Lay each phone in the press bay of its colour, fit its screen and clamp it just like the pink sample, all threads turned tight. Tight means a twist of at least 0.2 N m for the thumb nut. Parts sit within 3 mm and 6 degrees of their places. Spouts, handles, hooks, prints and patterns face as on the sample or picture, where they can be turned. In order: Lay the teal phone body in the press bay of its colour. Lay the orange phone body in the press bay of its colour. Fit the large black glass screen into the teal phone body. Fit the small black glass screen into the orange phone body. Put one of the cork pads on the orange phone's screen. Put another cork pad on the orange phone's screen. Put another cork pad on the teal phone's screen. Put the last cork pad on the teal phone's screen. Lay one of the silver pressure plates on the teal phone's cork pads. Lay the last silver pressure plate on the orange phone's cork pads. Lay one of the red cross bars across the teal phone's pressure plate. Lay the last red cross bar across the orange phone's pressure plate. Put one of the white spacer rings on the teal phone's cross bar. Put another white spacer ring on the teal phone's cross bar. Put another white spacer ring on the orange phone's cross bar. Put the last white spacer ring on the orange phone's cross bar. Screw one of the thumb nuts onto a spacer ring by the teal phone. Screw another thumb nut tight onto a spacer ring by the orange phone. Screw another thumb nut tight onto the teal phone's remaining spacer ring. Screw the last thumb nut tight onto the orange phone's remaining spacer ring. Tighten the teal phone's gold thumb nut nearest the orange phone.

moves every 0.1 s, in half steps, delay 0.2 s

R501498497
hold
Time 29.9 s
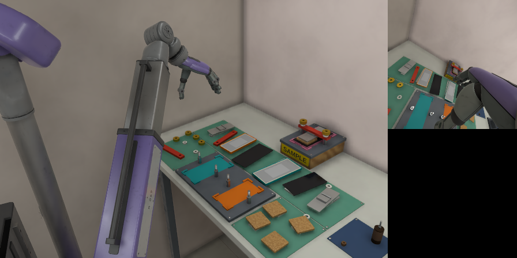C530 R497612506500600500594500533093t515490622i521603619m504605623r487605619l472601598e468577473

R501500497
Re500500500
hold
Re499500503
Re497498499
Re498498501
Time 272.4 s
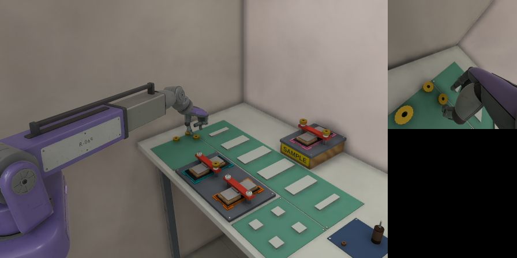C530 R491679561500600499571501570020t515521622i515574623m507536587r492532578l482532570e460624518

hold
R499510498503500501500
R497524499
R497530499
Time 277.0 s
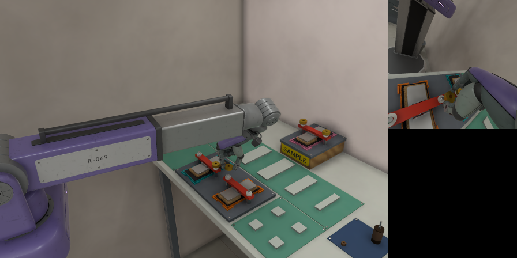C530 R517668480499600500404499528004t515529622i516564623m507532570r492528565l483531557e523616465

R494506492499502498500
R497510495
R498514497
R499516498
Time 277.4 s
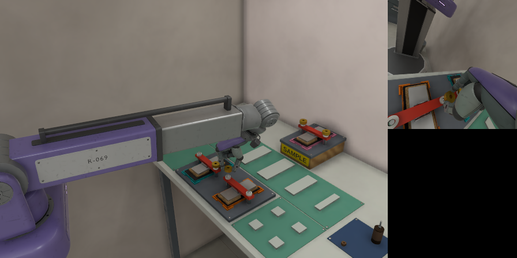C530 R517670479500600499404500529004t515529622i516564623m507532570r492528565l483531557e522617464

R499514498
R499512498500504500500
R499506498500528500500
R501500497502558499500
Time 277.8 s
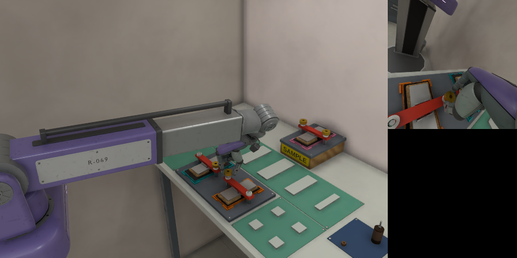C530 R517673479500600499404500529004t515529622i516564623m507532570r492528565l483531557e522619464

R499500498502590499500
R499500498502610499500t503513496r499501498
R499500498502622499500
R501498497502624499500
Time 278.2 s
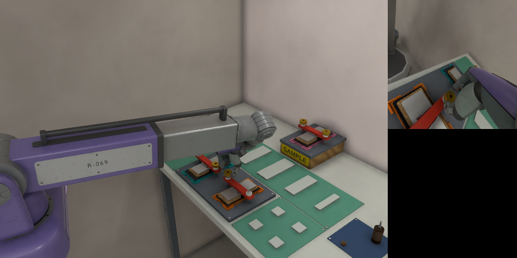C530 R517673479500600499428501569004t515529622i516564623m507532570r492528565l483531557e518620456

R499498498502624499500
R498500497501624497500
R498500497501622497500
R498498497501618497500
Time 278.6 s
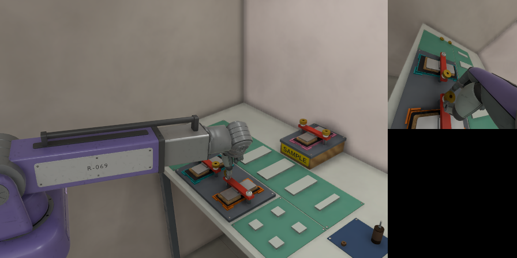C530 R517673479499600499507501600004t516529622i516564623m507532570r492529564l483531557e499619443

R499498498501604497500
R499498498502580496500
R499498498501546497500
hold
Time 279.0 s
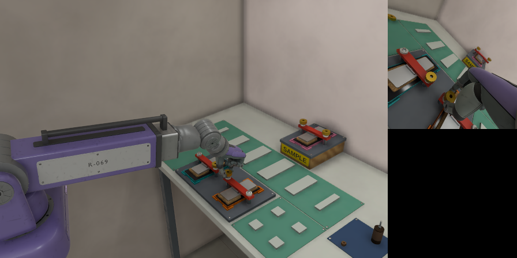C530 R517673479499600500575501566004t516529622i516564623m507532570r492529564l483531557e478619446

R499498498499504498500
hold
hold
hold
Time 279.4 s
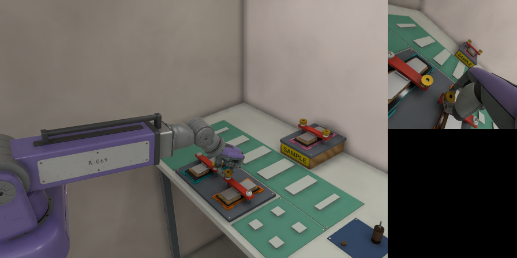C530 R517673479500600500584500555004t516529622i516564623m507532570r492529564l483531557e474619449

hold
hold
R497500499
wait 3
Rt501506498i500495499r500500499l500500501
R498500497t500501500i500501500r500500499l500500499
Rt500499500r499500500l501500500
Rr499500500l501500500
Rt500499500i500499500r500501500
R503498501t500498500i500501500r501500500
R512498514t500495500i500505500m500500501l500500501
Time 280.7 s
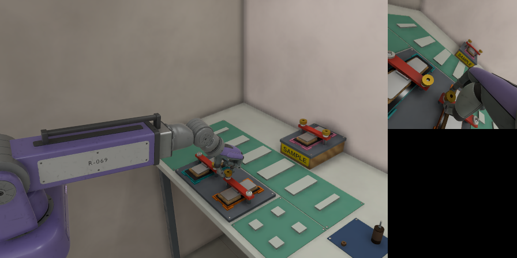C530 R517673479500600500584500555007t515528622i516567623m507532570r492529565l483531556e474619449

R522500526t500492500i499509500m500500506r500501506l500500506
R521500532t501491500i500510500m500502511r499501507l500499507
R515500531t502497499i500506500m500502507r499501504l499501507
R518500524m500501504r499501503l500500504
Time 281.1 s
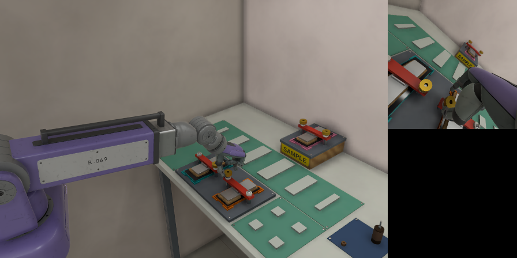C530 R519673483500600499584501555024t514514623i515573623m507532574r492529568l483531560e476619451

R525500517t500504499m500501503r500501503
R529498505t498505499r500501503l500501502
R531498492t496505499m499501503r500501503l500501503
R524498479500500500500t493505499m499501503r500501503
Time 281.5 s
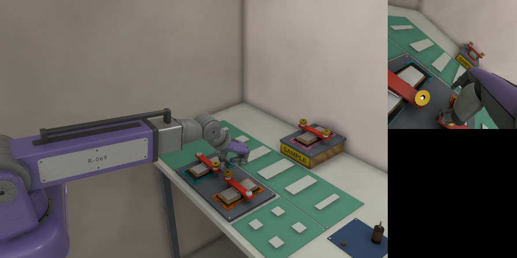C530 R524674487500600499584501555028t520513622i515578623m507534581r492530574l482531565e481620456

R516498470t490504499m500501503l500501502
R504500466t488499500m500501503r500500502l500501504
R491502465t487494501m500501503
R480500473t491490502m500501502l500500502
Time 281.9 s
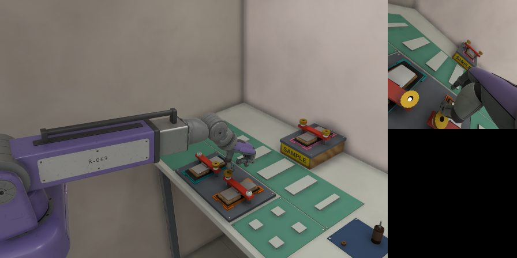C530 R527673484499600499584501554016t520526620i515578623m506535585r492531577l482532568e484619455

R473498484t496488502
R470498498t500491501
R472500509t504497501
R481500518t506500500
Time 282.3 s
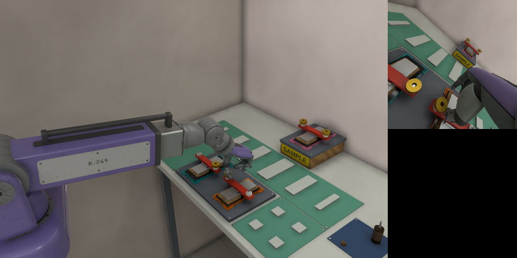C530 R523674480500600499584501554026t508516622i515578623m506536587r492531579l482532570e481619450

R491498525t506502500
R503498527t508504500
R513498527t507506499
R524500518t504508499
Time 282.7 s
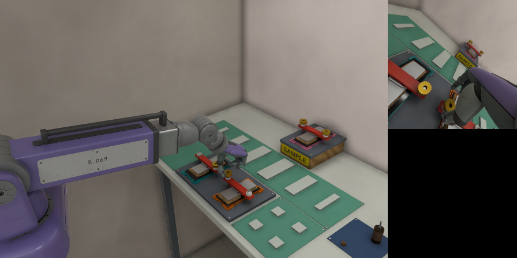C530 R520674484500600499584501555031t512511623i515578623m506536587r492531579l482532570e477619453

R530500506t501508499
R531498492t498507499
R527498482t496504499
R517498472t493502500
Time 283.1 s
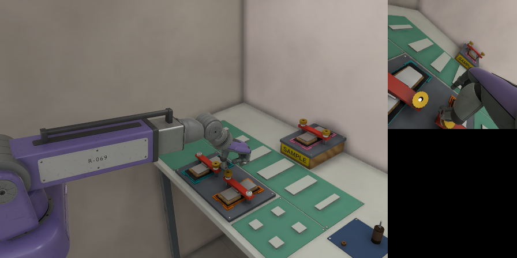C530 R524674487499600499584501554025t522517622i515578623m506536587r492531579l482532570e481620456

R507500467t490498500
R494500466t489494501
R483500471t490489502
R472500483t494487502
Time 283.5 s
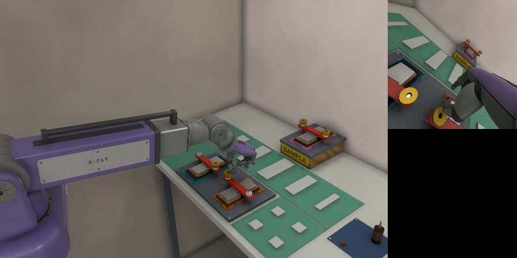C530 R527674482499600499584501554014t515528620i515578623m506536587r492531579l482532570e484619452

R470500494t499487502
R471500507t502490501
R478498517t504495500
R489498524t505499500
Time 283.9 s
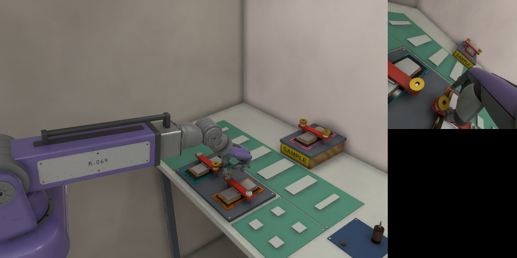C530 R521674481500600499584501555029t509513622i515578623m506536587r492531579l482532570e479620450

R500498526t505501500
R512500526t505504500
R522500519t503506499
R529500507t501507499
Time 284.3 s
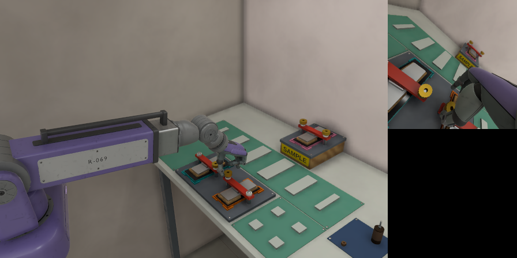C530 R520674485499600499584501555033t514509623i515578623m506536587r492531579l482532570e478620454

R530498495t499508499
R527498482t496507499
R520498472t492507499
R510500467t490503499
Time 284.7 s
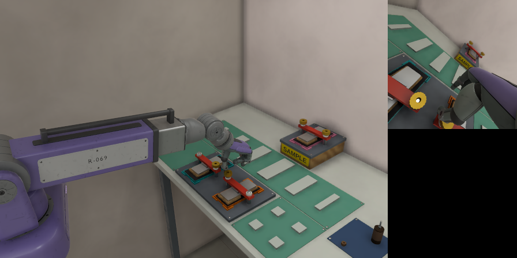C530 R525674487499600499584501554027t523515622i515578623m506536587r492531579l482532570e482620456

R498500465t488498500
R485502469t489492501
R474500479t492489501
R470500491t497487501
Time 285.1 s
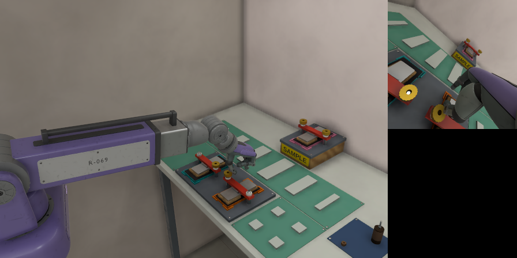C530 R527674482499600499584501554014t515528619i515578623m506536587r492531579l482532570e484620452

R471500503t500488502
R477500515t504492502
R485498524t507496501
R499498527t508501500
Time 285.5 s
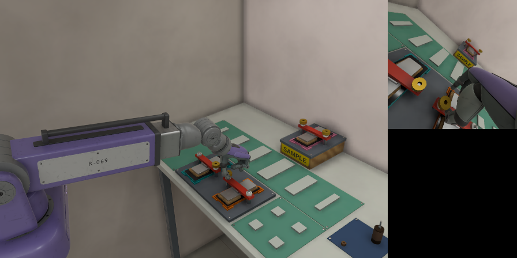C530 R521674481500600499584501555027t507515621i515578623m506536587r492531579l482532570e479620450

R509498528t508504499
R522500522t507507498
R528500510t502507498
R531498496t499506499
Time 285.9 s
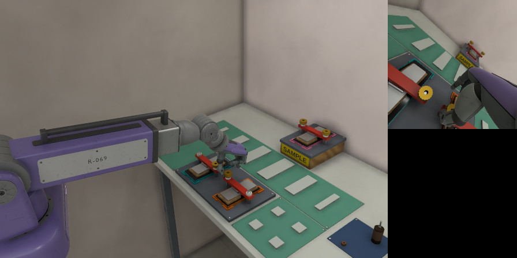C530 R521674487499600499584501555029t518512621i515578623m506536587r492531579l482532570e479620456

R527498487
R520498487t494503500
Rt492501500
R503500493t491499500
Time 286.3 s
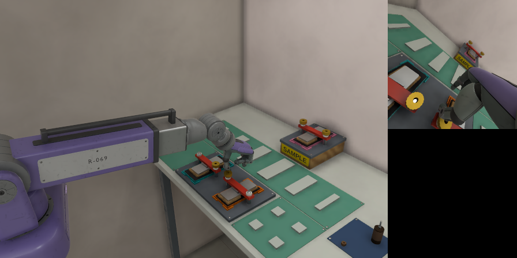C530 R526674487499600499584501554022t523519620i515578623m506536587r492531579l482532570e483620456

Rt491497500
Rt492496500
Rt493494501
R500500493t494493501
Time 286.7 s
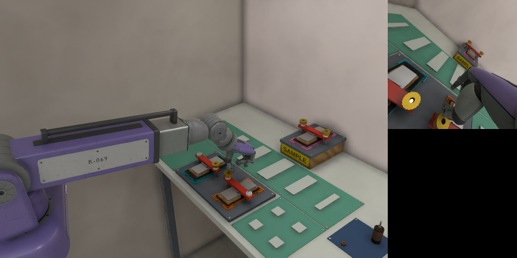C530 R527674486499600499584501554019t516523619i515578623m506536587r492531579l482532570e484620456

R501500483
R503500472t496491501
R495500467t498490502
R486500471t500490502
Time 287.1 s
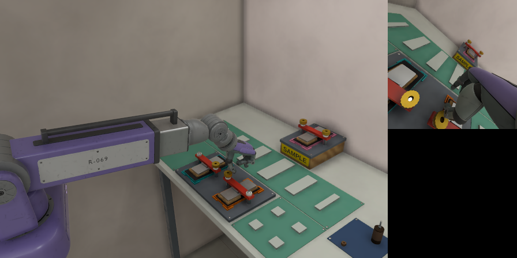C530 R527674485499600499584501554017t513524619i515578623m506536587r492531579l482532570e484620455

R475500481t502491501
R472500490t503493501
R471498503t505496500
R476498514t507498500
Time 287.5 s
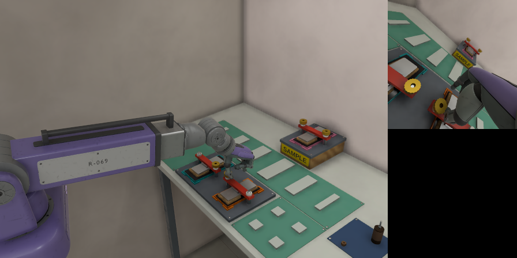C530 R523675480500600499584501555026t509516621i515578623m506536587r492531579l482532570e480620450

R484498523t508501500
R494498528
R509500528t506504499
R520500523
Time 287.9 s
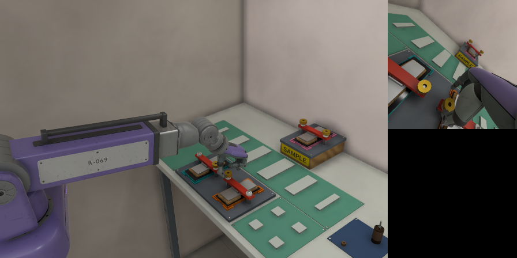C530 R520674483500600499584501555030t514512621i515578623m506536587r492531579l482532570e477620452

R529498512
R531498499t499502500
R527498487t497502500
R521500477t494503500
